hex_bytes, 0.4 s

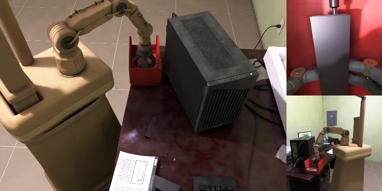R 0 934 945, 0 100 0, 100 0 3, 29, tips 0 -23 108, 10 21 109, -10 21 109. Camera 958, -1 78 63, 100 1 0

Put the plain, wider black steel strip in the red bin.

8087FB8FB8067F8803DBC80078C833800859823800859824
